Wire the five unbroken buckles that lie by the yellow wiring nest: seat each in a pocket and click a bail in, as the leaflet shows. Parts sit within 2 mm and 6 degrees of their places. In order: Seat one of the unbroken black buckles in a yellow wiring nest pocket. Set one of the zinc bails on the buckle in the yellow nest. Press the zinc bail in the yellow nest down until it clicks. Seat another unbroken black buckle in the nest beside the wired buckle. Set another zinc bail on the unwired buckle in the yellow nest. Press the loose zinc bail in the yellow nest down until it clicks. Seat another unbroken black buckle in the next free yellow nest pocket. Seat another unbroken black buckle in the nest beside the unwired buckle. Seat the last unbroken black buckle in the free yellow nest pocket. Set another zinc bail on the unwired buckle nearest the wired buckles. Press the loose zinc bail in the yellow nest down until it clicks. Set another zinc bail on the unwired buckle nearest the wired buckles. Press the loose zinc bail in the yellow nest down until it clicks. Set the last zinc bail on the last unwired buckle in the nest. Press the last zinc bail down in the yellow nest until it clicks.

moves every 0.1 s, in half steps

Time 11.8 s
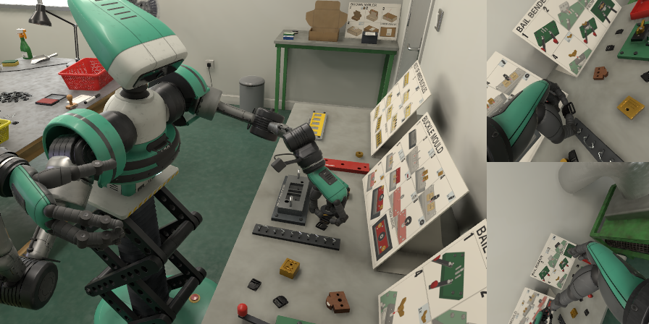C530 R454580364593515533528531409096t515488623i521606624m504606625r487607622l472604602e391649385 L553652438506600495433507573011t517471607i518436608m506455564r490459558l478459552e520633536

L500494540480556468500
L498496539476552460500
L497498538474548455500
L498498537476546452500
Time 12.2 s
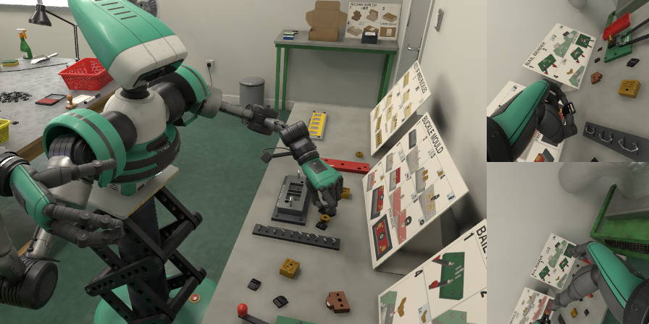C530 R454580364593515533528531409096t515488623i521606624m504606625r487607622l472604602e391649385 L553651445530592474469535588011t517471607i518436608m506455564r490459557l478459552e518639557

L499500535482542450500
L499500531486536455500
L499502523490524467500
L500500514492516478500
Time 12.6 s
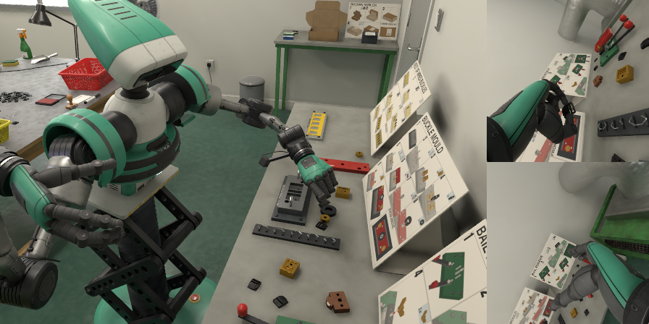C530 R454580364593515533528531409096t515488623i521606624m504606625r487607622l472604602e391649385 L554650450546578458501548588011t517471607i518436608m506455564r490459557l478459552e513639572

L500500504498508489500
hold
hold
hold
hold
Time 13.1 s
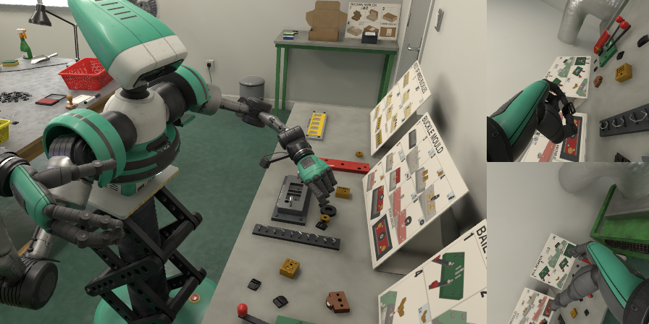C530 R454580364593515533528531409096t515488623i521606624m504606625r487607622l472604602e391649385 L554650450548576456504548588011t517471607i518436608m506455564r490459557l478459552e513639573

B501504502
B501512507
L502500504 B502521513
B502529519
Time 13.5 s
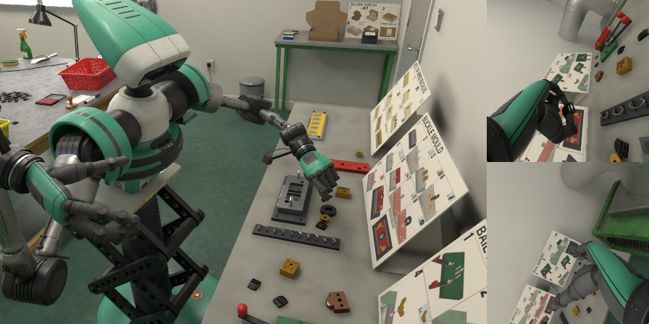C530 R460580369592515536530531410096t515488623i521606624m504606625r487607622l472604602e396649389 L558650459549576458502548588011t517471607i518436608m506455564r490459557l478459552e514639579

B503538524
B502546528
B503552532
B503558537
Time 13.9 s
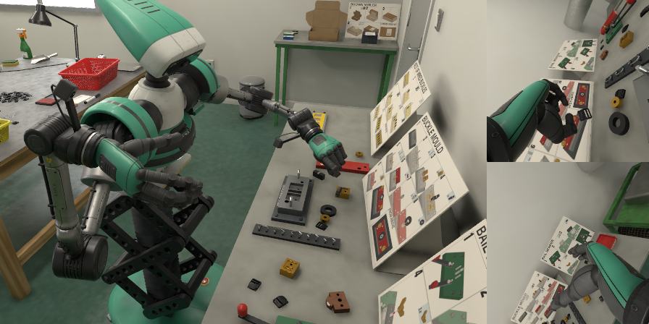C530 R480580391589515543537531413096t515488623i521606624m504606625r487607622l472604602e413649403 L570650488552576462495548588008t517470606i519439607m506455564r490459557l478459552e516639602

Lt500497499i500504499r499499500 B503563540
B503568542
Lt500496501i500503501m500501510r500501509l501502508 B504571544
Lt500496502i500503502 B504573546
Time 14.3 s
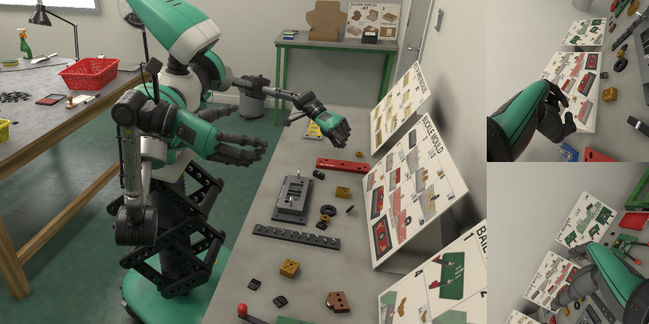C530 R506580425583515554548531418096t515488623i521606624m504606625r487607622l472604602e437649428 L583650533557576468484548586003t517467606i518442607m506456569r490459562l479460556e515639638

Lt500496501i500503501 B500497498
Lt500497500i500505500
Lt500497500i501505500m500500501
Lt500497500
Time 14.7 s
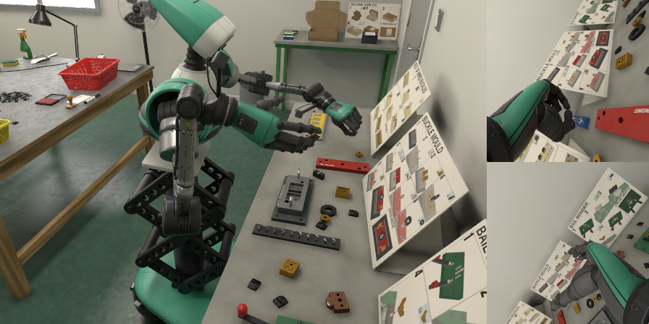C530 R531583429578516560553533422096t515488623i521606624m504606625r488607622l472604602e463650436 L599652543558577473477547585000t517463607i519447608m506457574r490459566l479461560e520639651

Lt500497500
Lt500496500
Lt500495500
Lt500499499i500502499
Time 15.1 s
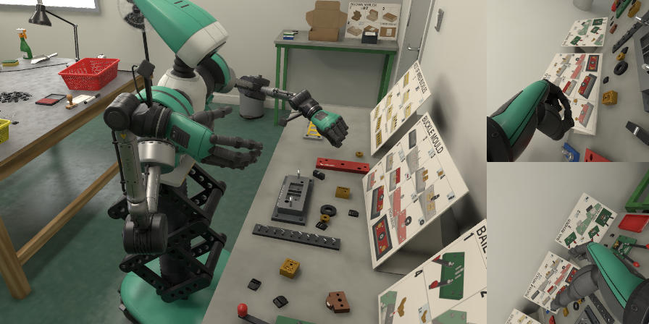C530 R495578419583513554549528417096t515488623i521606624m504606625r488607622l472604602e439650424 L573647527559574469485548586000t517460607i519448609m506457574r490459566l479461560e510638639

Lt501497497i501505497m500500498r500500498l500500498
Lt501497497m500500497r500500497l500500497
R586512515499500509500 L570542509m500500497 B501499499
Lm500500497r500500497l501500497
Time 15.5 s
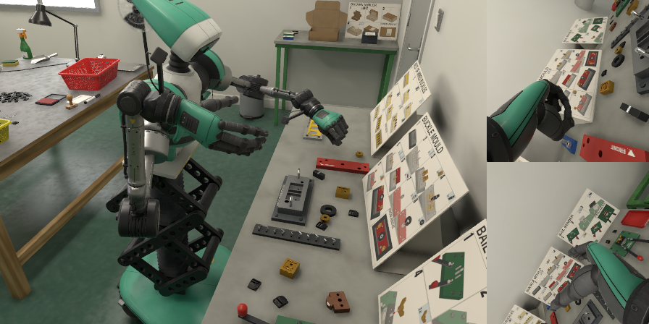C530 R503579428583518552546530417096t515488623i521606624m504606625r488607622l472604602e435649430 L582652533555577467484549586000t518460606i520449608m506457571r490460564l479461557e510639641

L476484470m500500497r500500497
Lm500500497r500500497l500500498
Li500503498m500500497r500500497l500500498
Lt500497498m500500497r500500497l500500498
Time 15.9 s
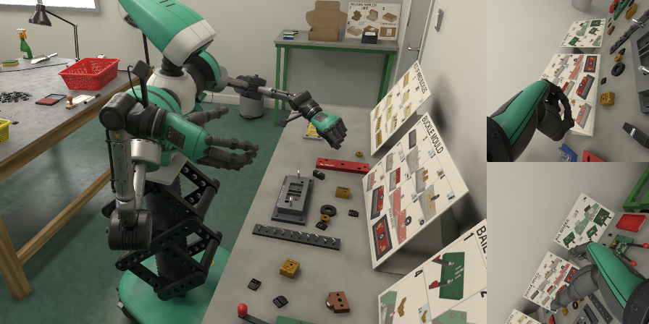C530 R499580419584515553547531417096t515488623i521606624m504606625r488607622l472604602e435649426 L579650526556576468484547587000t518460606i520449608m506456567r490460560l479460554e511639637

Lt500499499i500501499m500499498r500499498l500499499 B500501494
R493496500 Lm500499500r499499500 B508493478
L495496490501500498500m500500501l500499501 B516483460
Lm500500502l500500501 B522476448
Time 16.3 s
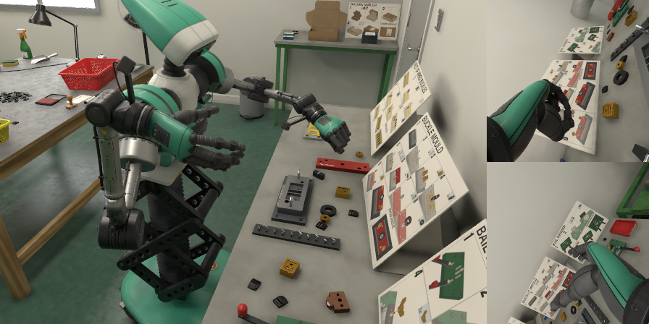C530 R492579410588515546540530413096t515488623i521606624m504606625r488607622l472604602e430649423 L579649511554576463492548587000t517461606i520449608m506456567r490459559l478459554e519639629

Lr500500501 B524475447
Lm500500501 B521479456
B512488472
L495494508
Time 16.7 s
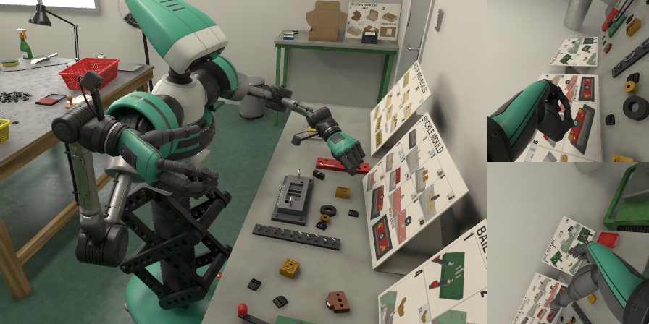C530 R483580394592515537531531410096t515488623i521606624m504606625r488607622l472604602e421649414 L581650485550576459501547588000t517461606i520449608m506456568r490459560l478460554e534639608

hold
L498498506
hold
hold
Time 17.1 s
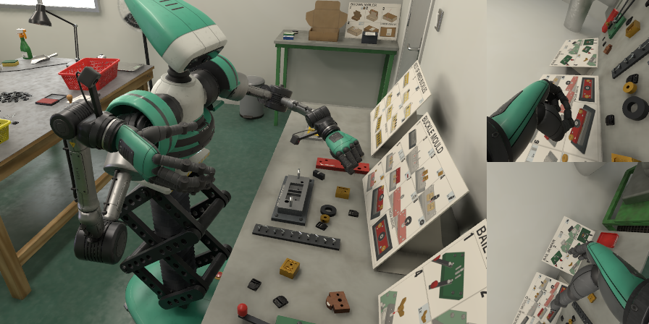C530 R483579396592515536531530410096t515488623i521606624m504606625r488607622l472604602e420649414 L580650486550576458501548588000t517461606i520449608m506456568r490459560l478460554e534639607

hold
hold
hold
hold
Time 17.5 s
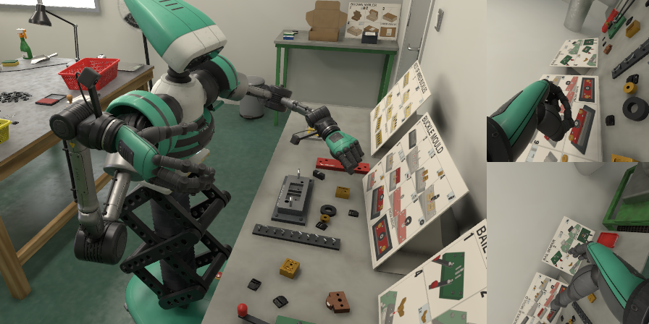C530 R483579396592515536531530410096t515488623i521606624m504606625r488607622l472604602e421649414 L580650486550576458501548588000t517461606i520449608m506456568r490459560l478460554e534639607

hold
L503506495506504502500
L504514491515508507500t500503501i499496500m500500502r500500502l501500501
L508526484527514513500t500510502i498487501m500501504r500500503l501501503
